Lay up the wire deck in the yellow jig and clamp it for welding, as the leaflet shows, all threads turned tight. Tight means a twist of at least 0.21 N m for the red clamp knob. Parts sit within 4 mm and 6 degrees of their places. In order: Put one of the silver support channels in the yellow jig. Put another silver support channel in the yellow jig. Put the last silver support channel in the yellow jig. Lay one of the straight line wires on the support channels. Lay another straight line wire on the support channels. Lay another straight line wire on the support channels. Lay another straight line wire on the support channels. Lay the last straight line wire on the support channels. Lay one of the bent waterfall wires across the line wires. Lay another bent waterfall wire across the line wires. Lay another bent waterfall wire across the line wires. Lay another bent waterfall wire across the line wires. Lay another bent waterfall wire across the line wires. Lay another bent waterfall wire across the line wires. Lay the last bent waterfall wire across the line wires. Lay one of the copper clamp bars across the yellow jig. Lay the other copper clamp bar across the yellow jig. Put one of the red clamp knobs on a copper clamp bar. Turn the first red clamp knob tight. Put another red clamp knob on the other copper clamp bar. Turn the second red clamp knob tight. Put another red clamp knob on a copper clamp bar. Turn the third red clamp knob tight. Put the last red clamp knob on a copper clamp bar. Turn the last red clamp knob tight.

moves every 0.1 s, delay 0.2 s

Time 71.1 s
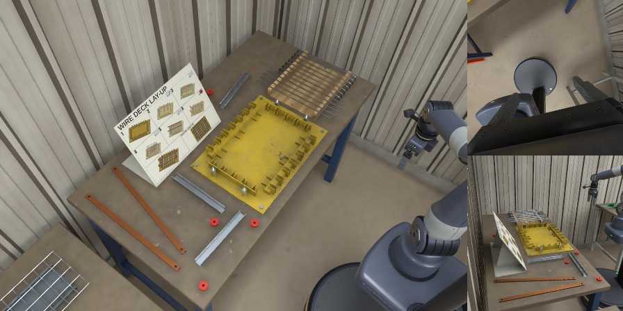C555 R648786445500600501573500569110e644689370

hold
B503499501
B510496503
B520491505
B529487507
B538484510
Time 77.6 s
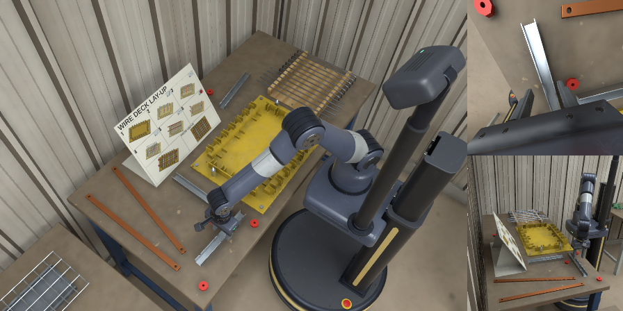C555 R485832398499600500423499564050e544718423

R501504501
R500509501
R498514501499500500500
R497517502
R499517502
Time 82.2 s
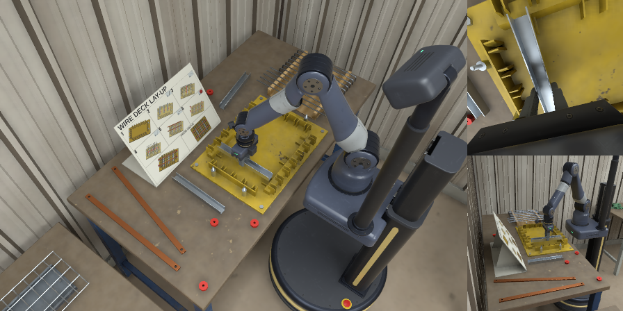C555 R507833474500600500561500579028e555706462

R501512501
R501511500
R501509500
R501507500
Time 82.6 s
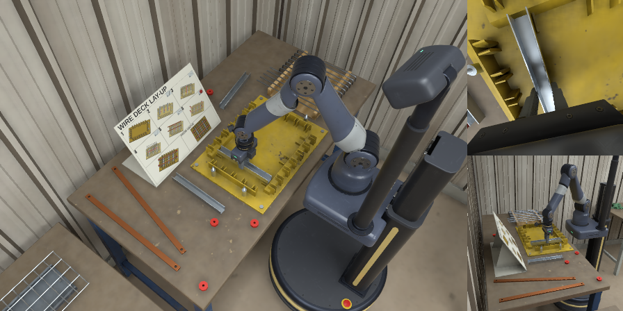C555 R506839475500600500561500579028e551709463

R501504500
hold
hold
R501501500500500500512
hold
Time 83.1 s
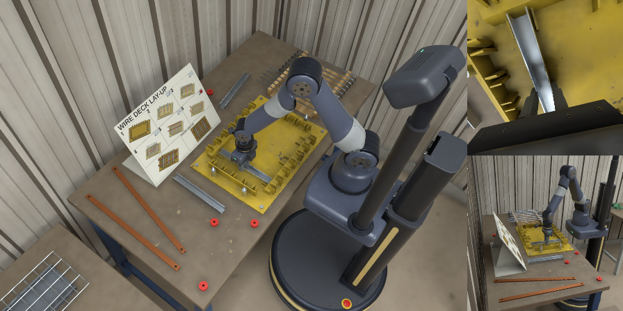C555 R506841475500600500561501579028e548711464

hold
hold
R501496500
R501491500
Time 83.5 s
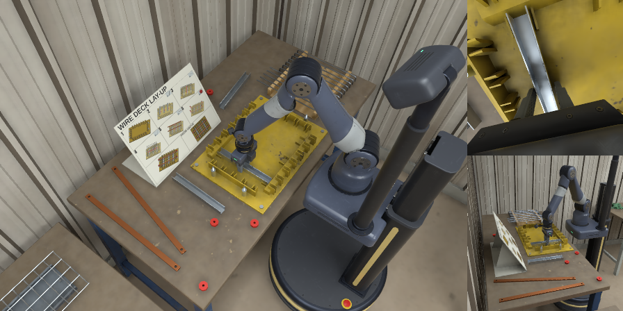C555 R506842474500600499561501579040e548711464

R501483500500500500510
R500476500
R494471496
R486471491
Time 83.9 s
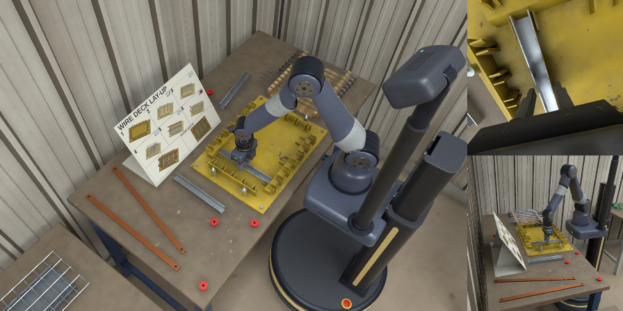C555 R506838474500600500561500579044e550709463

R475476483500501500500
R464487476
R455495470
R450499467500501501500
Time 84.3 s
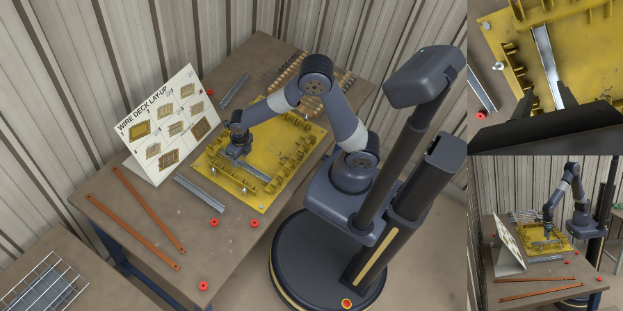C555 R500826470500600500562501579050e555705459

R449500466500501501500
R451500467
R455503470
R465508476500501501500
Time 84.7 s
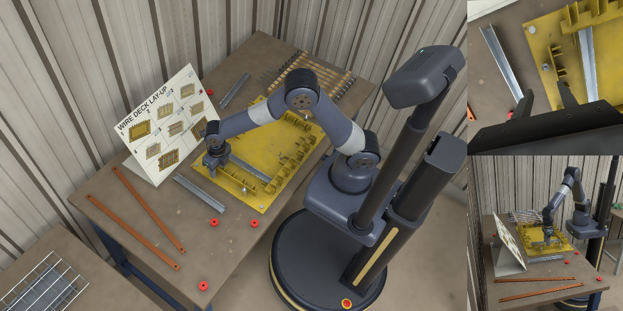C555 R478825457500600500562500578050e544714453

R477513485
R489516493
R498513498
hold
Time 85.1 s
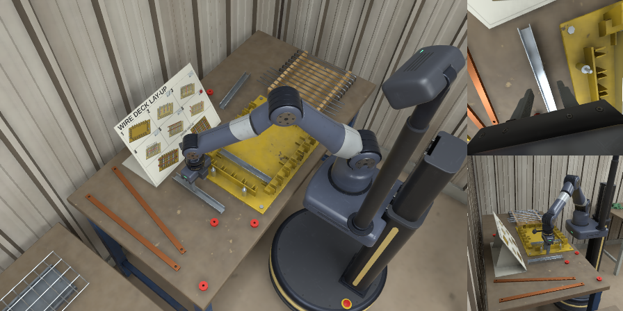C555 R462828446500600500563500578050e533725447

hold
hold
hold
hold
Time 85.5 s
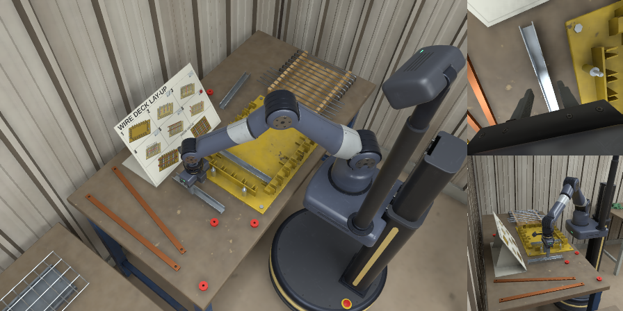C555 R461832446499600500563501578050e532727447

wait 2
R501503500
R501509500
R501515500
R502517500
R502517500
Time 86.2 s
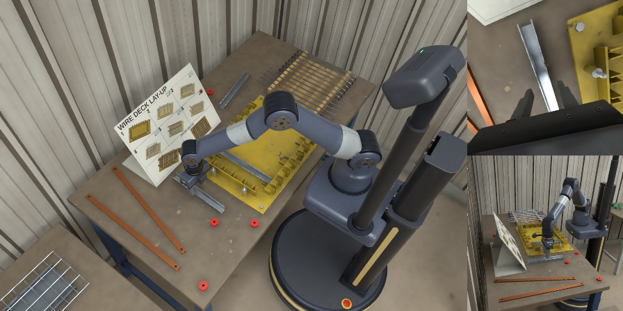C555 R461835446499600500563501578050e531728447

R501515500
R501512500
R501509500500500500460
R501504500500500500460
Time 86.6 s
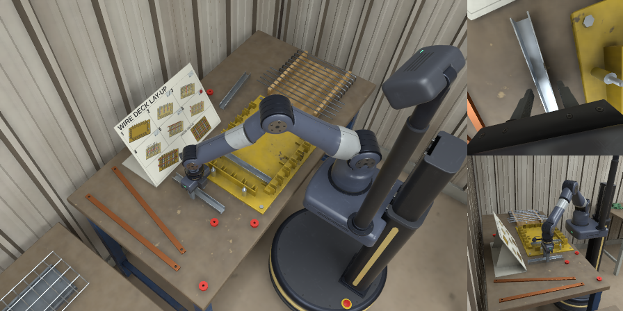C555 R461842445499600500563501578050e528732447

R501501501500500500460
R501499501500500500464
hold
R501499500
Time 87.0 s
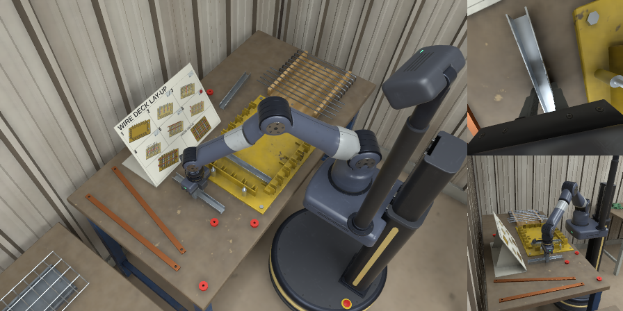C555 R461844446500600500563500578028e527734447

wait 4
R502499500
hold
hold
hold
R501493500
R502486500
R503474502
R506464505
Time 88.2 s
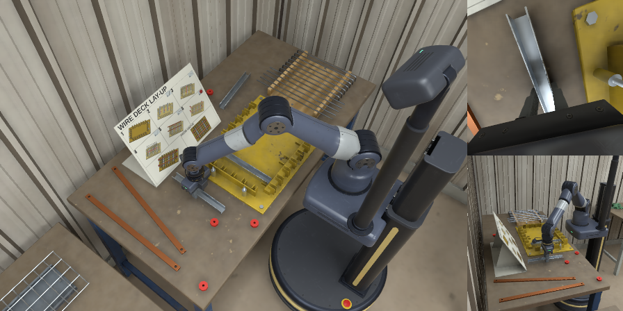C555 R461843445500600500563500578028e527733447

R515458513
R526460521
R536467531
R542477536500499500500
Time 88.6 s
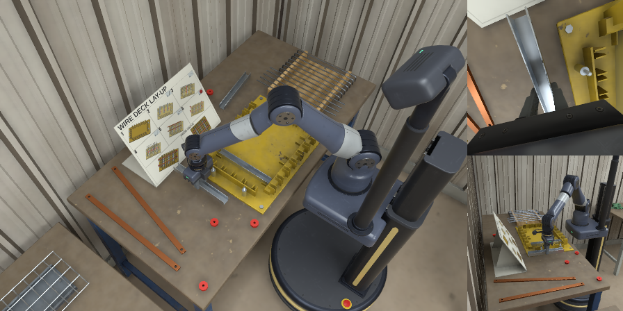C555 R466828449499600500563500578028e534724448

R546485540
R547491540
R548496540
R548498540500499499500
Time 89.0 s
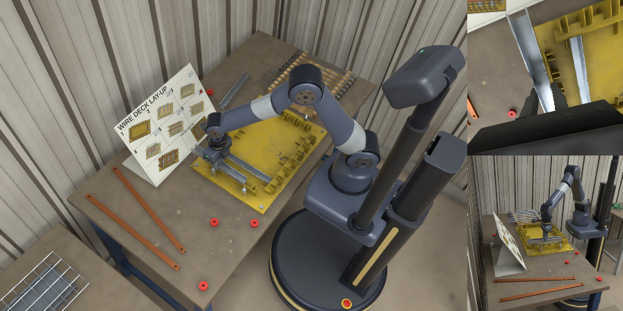C555 R484820465499600500562501578028e548710455

R548499541
R547501540
R546504539
R545508538500500500500
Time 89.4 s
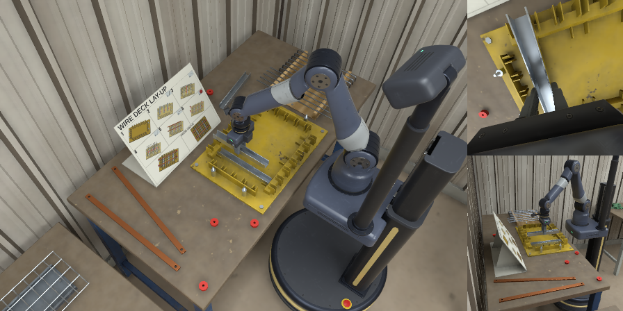C555 R505820482499600500562501579028e560702463

R538514532
R528519524
R515520514
R507518506
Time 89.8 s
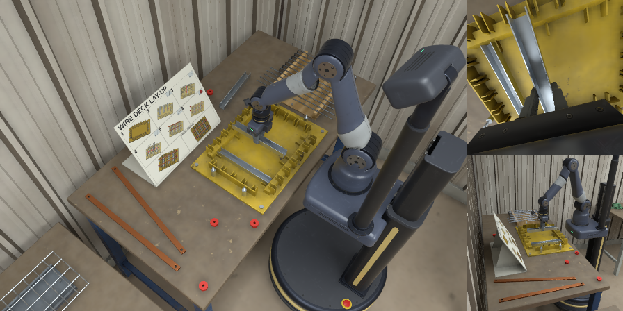C555 R523825497499600500562501579028e568700470

R502510501500499500500
hold
hold
hold
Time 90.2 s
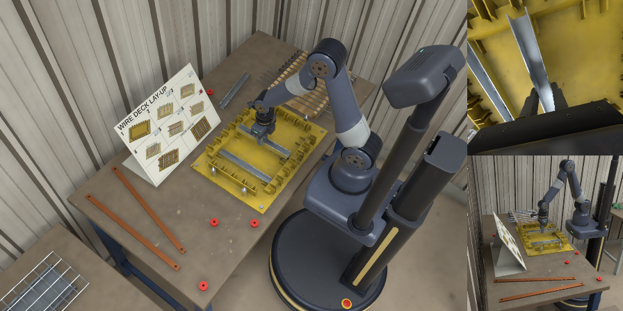C555 R526832499500600500561501579028e565703474

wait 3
R501503500
R500508501
R500510501
R501511500
R501511500
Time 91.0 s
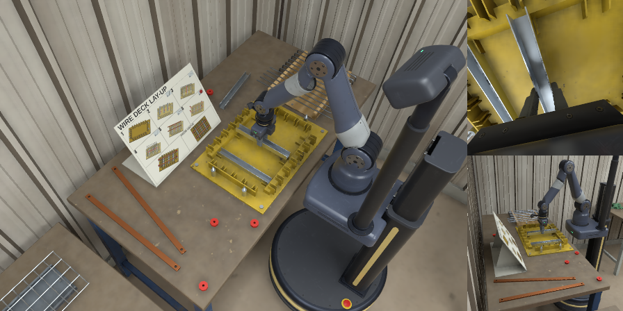C555 R525834499499600500561501579028e563704475

R501511500
R501509500
R501507500
R501503500
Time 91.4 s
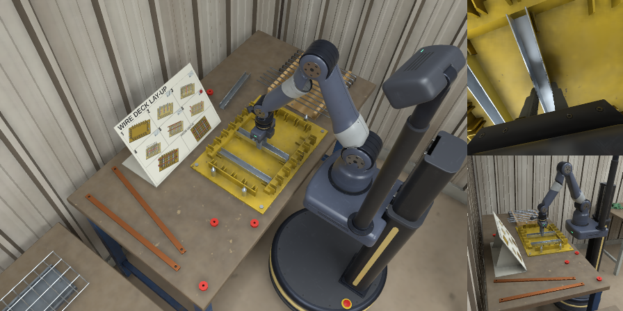C555 R525839499499600500561501579028e560707478

hold
hold
hold
R501500500500500500512
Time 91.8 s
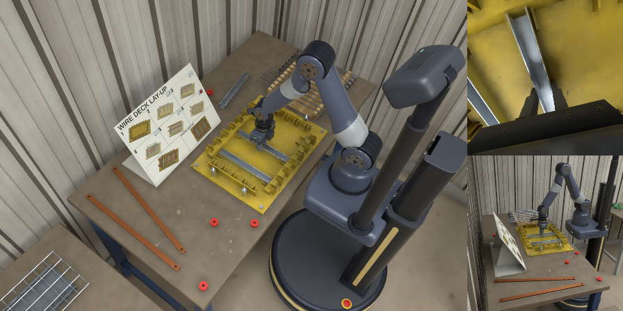C555 R525842499499600500561501579028e558708479

hold
hold
hold
R501496500
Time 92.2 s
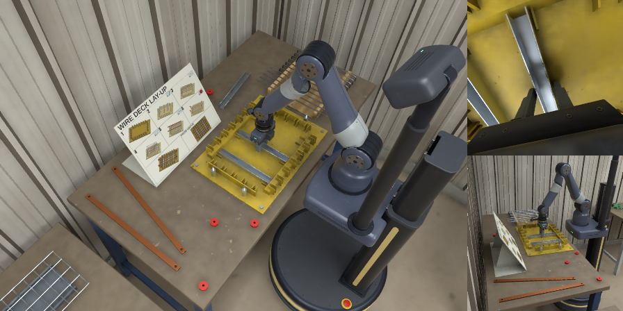C555 R525842499499600500561501579040e558708479

R501491500
R501484500500501500511
R500476501501503500500
R501471507500506500500
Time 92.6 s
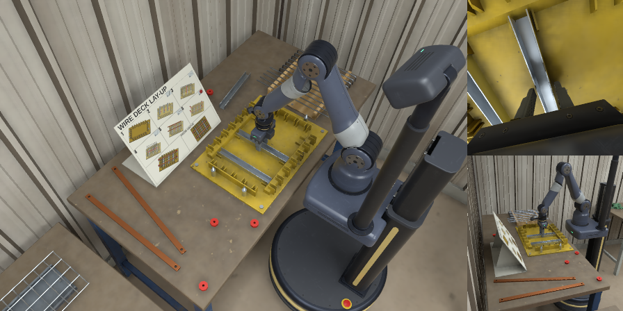C555 R526839499500600500561501579040e559707478

R501471515500509500500
R501477527500512500500
R501487539500516500500
R499496550500521500500
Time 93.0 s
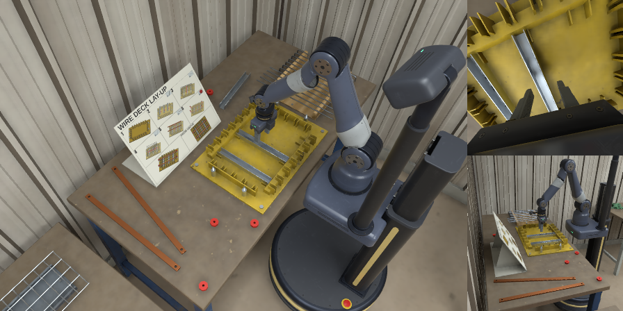C555 R526827504499600500569500572051e567702475

R496499557500525500500
R493500560500528500500
R490500560501530500500
R486500558501531500500
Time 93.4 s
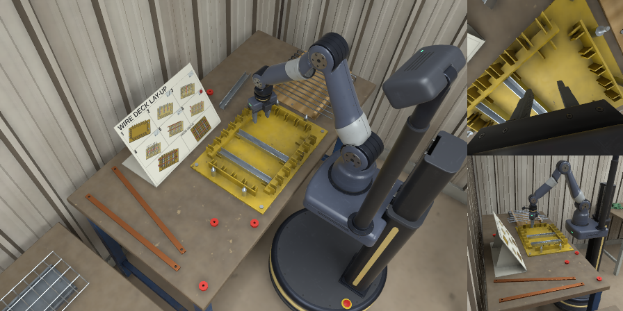C555 R525825527499600500590501544051e568705484

R482500558501532500500
R478501556501530500500
R474501555500529500500
R472500551500527500500
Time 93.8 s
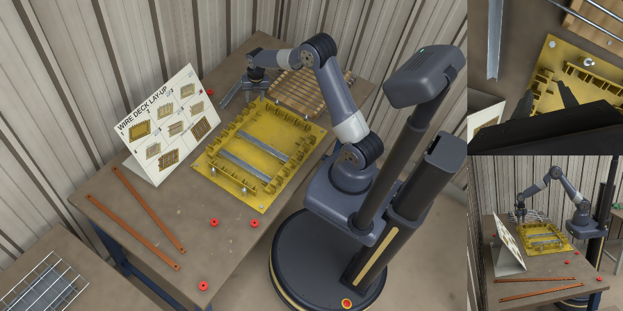C555 R518825553500600500600500498051e563716498

R470500547501523500500
R472502541501518500500
R477507533501513501500
R483512523501509501500
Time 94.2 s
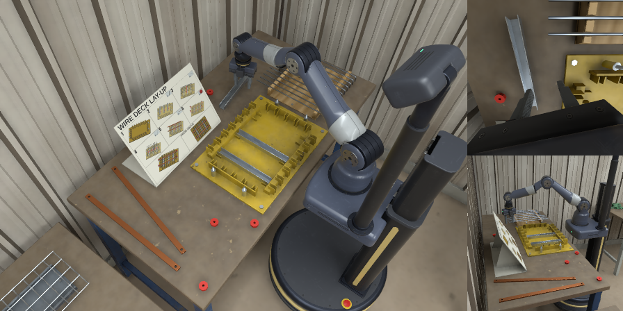C555 R506825575500600499592500461051e556736511

R491515511501505500500
R496514503501503500500
R499507500
hold
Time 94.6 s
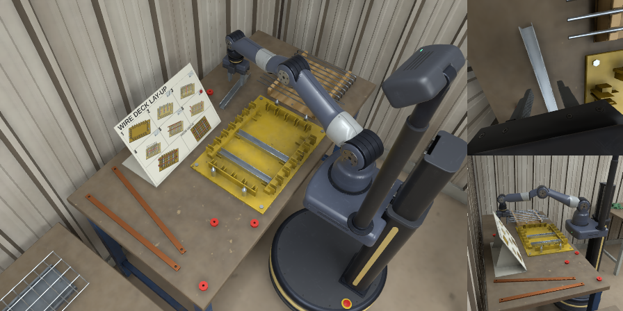C555 R500831584500600500587500450051e551756518

R501499500
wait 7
R500499499
hold
hold
hold
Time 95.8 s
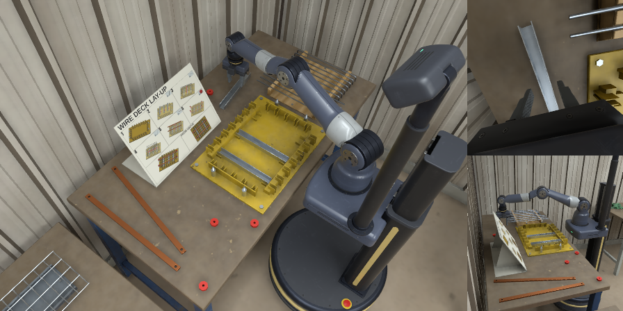C555 R500832584500600500586500449051e551757518

R501503499
R501508499
R500514499500500501500
R500517500
R500516500
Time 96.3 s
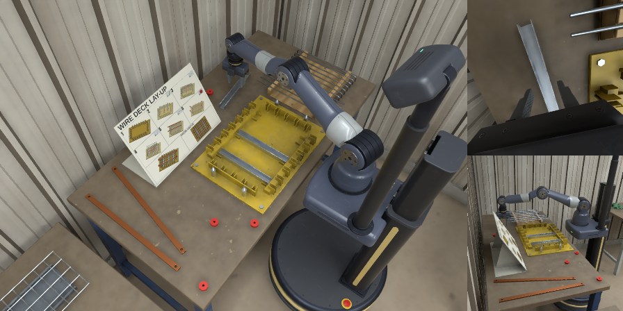C555 R500834584500600500586500449051e551758518

R500514499
R501512499
R501508500501500500460
R501504500501500500460
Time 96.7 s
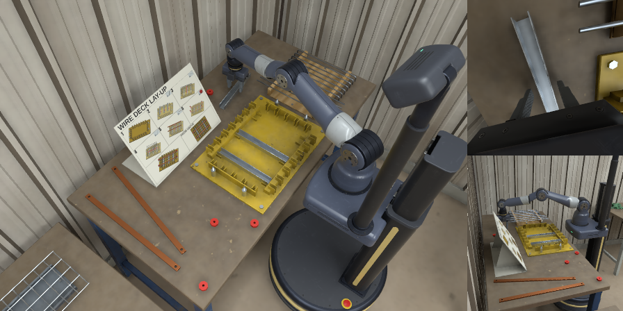C555 R500841584499600500586501449051e550762519

R501501499500500500460
R501499499500500500462
hold
hold
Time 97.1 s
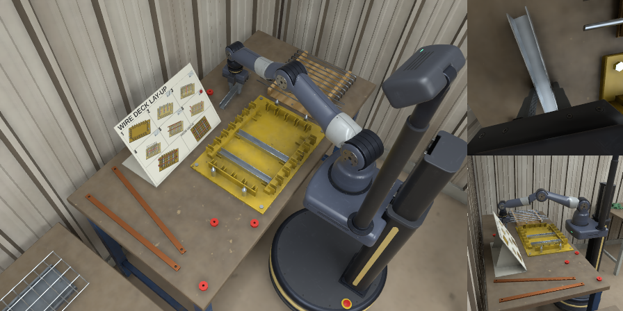C555 R500844584499600501586501449029e550763519

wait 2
R501493499
R501486499500499500500
R503475497500495500500
R507467492500491500500
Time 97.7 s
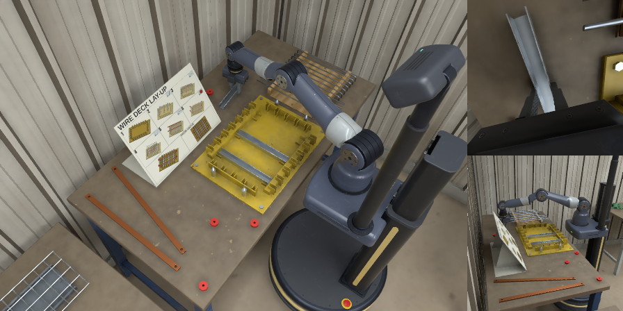C555 R500843584499600501586501449028e550762519

R515464481500484500500
R524468470500479500500
R529476463500475500500
R531484461499473500500
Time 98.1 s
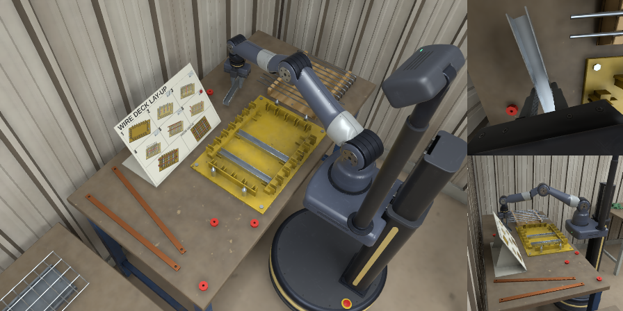C555 R503831580499600501593501462028e553747516

R531491461499472500500
R530494462500472500500
R529497463500472499500
R530498462500472499500
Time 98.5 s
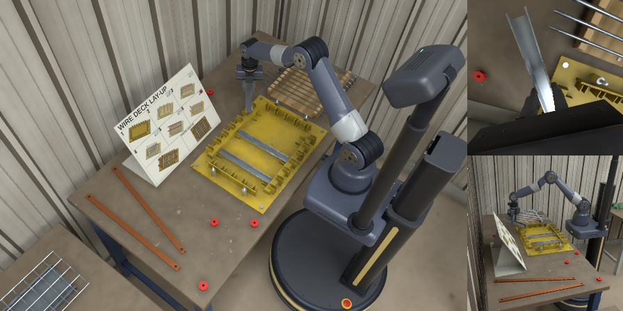C555 R515825563498600501600501503028e561724505

R531499462499472500500
R532499460499472500500
R533500458500473499500
R534502457500474499500
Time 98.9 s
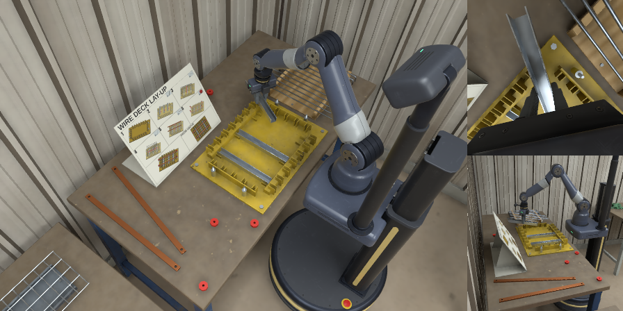C555 R528824546499600501590501544028e568711496

R529506463499480500500
R522508471499487500500
R514511482500492500500
R507512493500496500500
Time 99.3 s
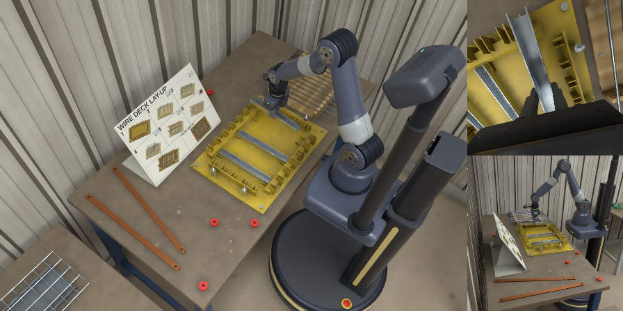C555 R541827529499600501567500574028e575703487

R502508498
hold
hold
hold
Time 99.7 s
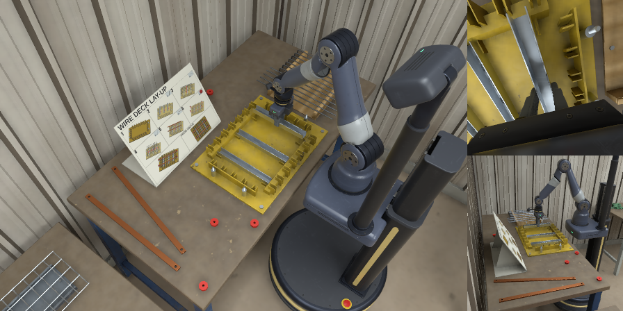C555 R545832524499600501561500579028e575703487

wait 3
R501503500
R501508500
R502511500
R502511500
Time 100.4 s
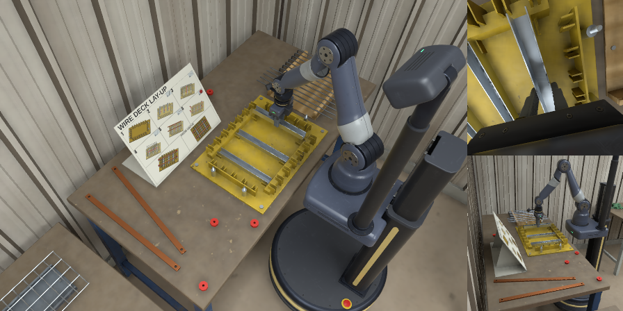C555 R545833524499600501561500579028e574704487

R501512500
R500511500
R500509500
R501507500
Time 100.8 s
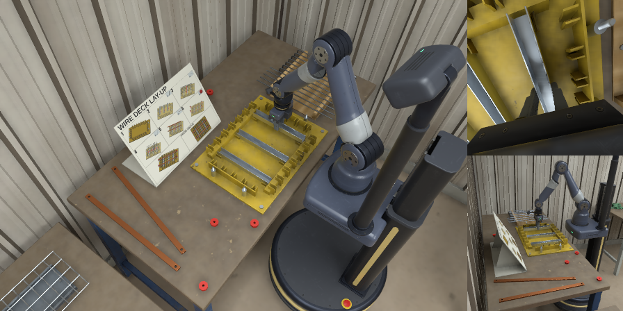C555 R545839524499600501561500579028e572707491

hold
hold
hold
R501500499500500500512
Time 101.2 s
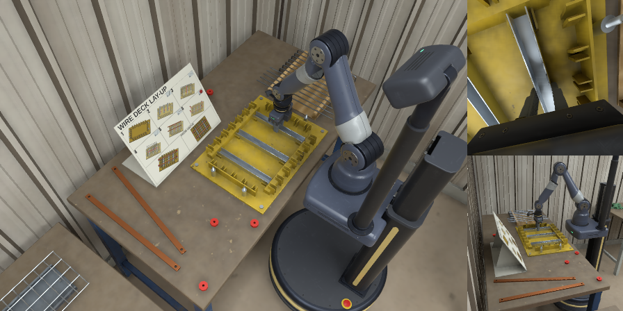C555 R545842524499600501561500579028e570709493

hold
hold
R500499500
R500496500
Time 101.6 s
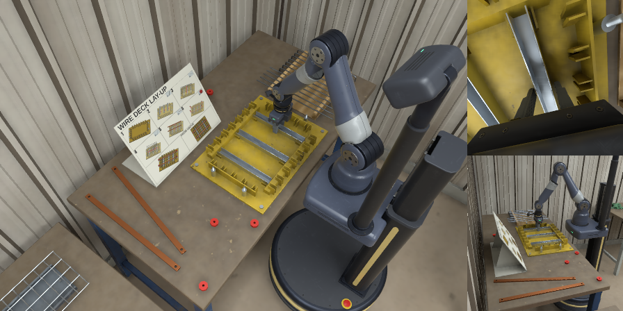C555 R545842524499600501561500579040e570709493

R501491500
R501484500500500500476
R502476501
R506469507
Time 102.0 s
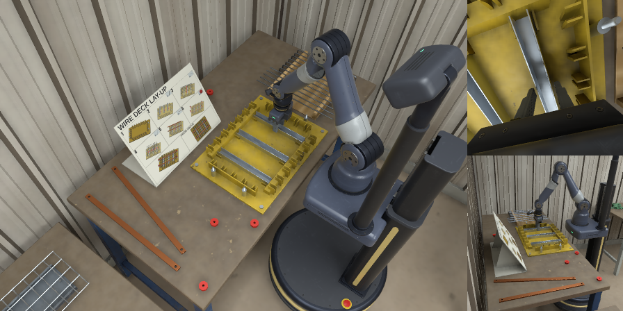C555 R545839524499600501561500579040e571708492

R513466516
R521471527
R529479538
R535489545
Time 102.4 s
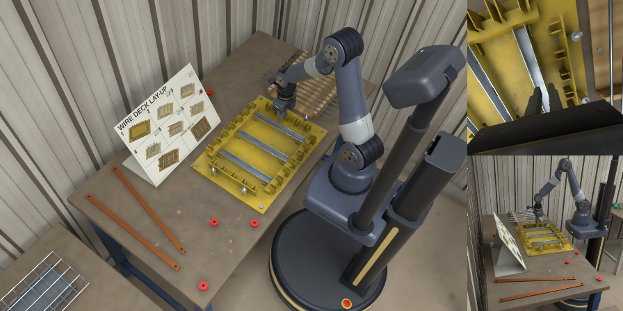C555 R549826529499600501561500579016e578702486

R536497547
R532501542
R527502534
R518504522
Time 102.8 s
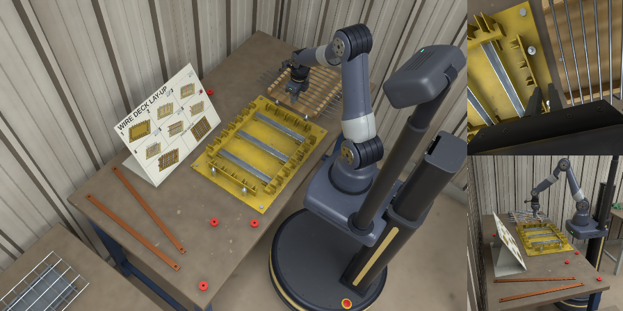C555 R564822548499600500561501579016e586702492

R509508511
R503508504
R501504501
hold
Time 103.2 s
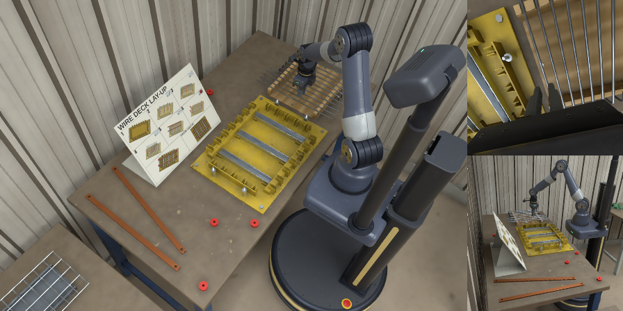C555 R571824556499600500561500579016e589706499

hold
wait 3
R499500499
hold
hold
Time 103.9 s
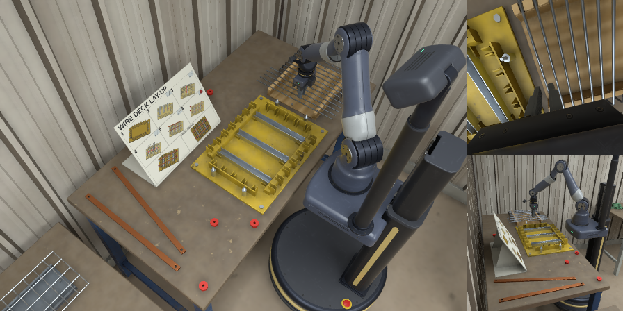C555 R571825557499600501561500579016e589707500

hold
R501503500
R500508500
R500515500
R499519500
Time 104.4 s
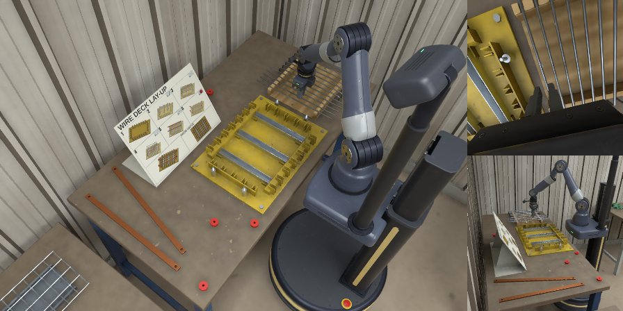C555 R571826557499600501561500579016e589707500

R500519500
R500516500
R500513499
R500509499500500500484
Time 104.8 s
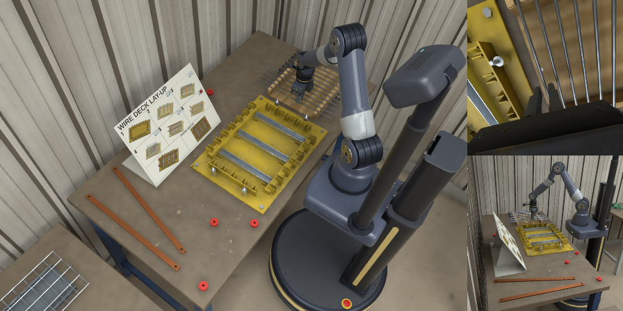C555 R570834557499600501561500579016e587711505

hold
hold
R500500499
hold
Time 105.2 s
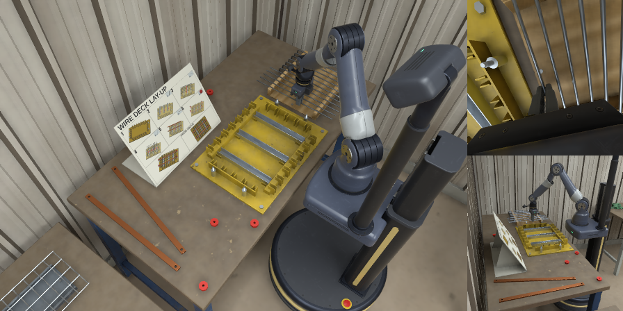C555 R570837557499600500561500579005e586713507

hold
R500494499
R500486499500499500500
R497477495501495500500
R493473490501489500500
R486479479500484500500
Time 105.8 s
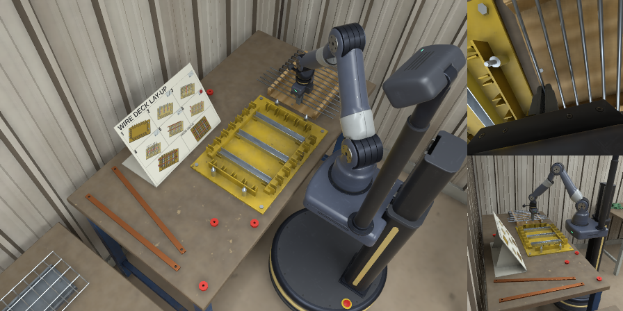C555 R570835557499600500561500579005e587711506

R479488469499479500500
R473495464500474500500
R470498465500472500500
R467499467500470500500
